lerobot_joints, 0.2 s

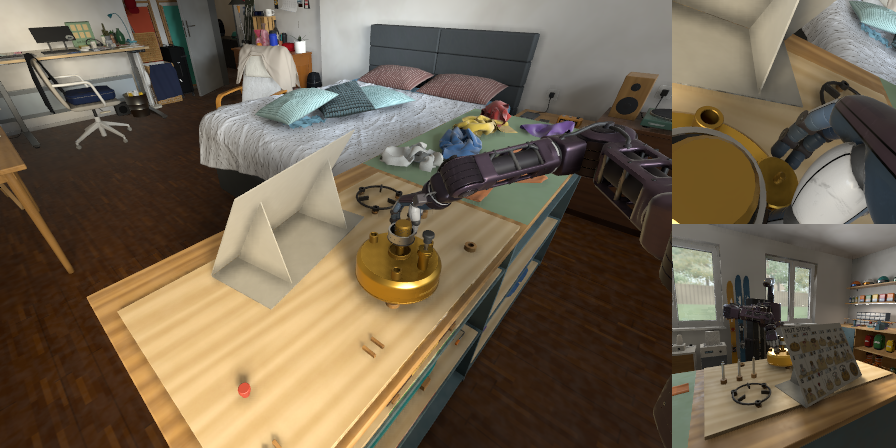R joints 75 93 -84 119 49 -69 91, 422 -436 118, 14 11 -98, 62 -79 0, 39, tips 12 13 105, 21 65 105, 5 65 105, -9 35 47, -18 35 43. Torso joints 680. Base. Camera 418 204 573, 20 -79 -58, -97 -24 -1
{"j1.pos": 74.9, "j2.pos": 92.8, "j3.pos": -83.6, "j4.pos": 118.7, "j5.pos": 49.4, "j6.pos": -68.5, "j7.pos": 91.2, "grip.pos": 49, "thumb_x.pos": 12.0, "thumb_y.pos": 13.5, "thumb_z.pos": 104.5, "index_x.pos": 20.6, "index_y.pos": 65.3, "index_z.pos": 105.0, "middle_x.pos": 5.1, "middle_y.pos": 65.3, "middle_z.pos": 105.2, "ring_x.pos": -8.6, "ring_y.pos": 34.6, "ring_z.pos": 47.4, "little_x.pos": -18.3, "little_y.pos": 34.8, "little_z.pos": 42.9, "t1.pos": 679.6, "forward.pos": 0.0, "left.pos": 0.0, "turn_left.pos": 0.0}

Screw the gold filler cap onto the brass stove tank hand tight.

{"j1.pos": 74.9, "j2.pos": 92.8, "j3.pos": -83.6, "j4.pos": 118.7, "j5.pos": 49.4, "j6.pos": -68.5, "j7.pos": 91.2, "grip.pos": 50, "thumb_x.pos": 12.1, "thumb_y.pos": 12.2, "thumb_z.pos": 104.5, "index_x.pos": 20.6, "index_y.pos": 65.7, "index_z.pos": 105.0, "middle_x.pos": 5.0, "middle_y.pos": 65.5, "middle_z.pos": 105.2, "ring_x.pos": -8.6, "ring_y.pos": 33.6, "ring_z.pos": 52.4, "little_x.pos": -18.2, "little_y.pos": 32.8, "little_z.pos": 46.9, "t1.pos": 679.6, "forward.pos": 0.1, "left.pos": 0.0, "turn_left.pos": 0.0}
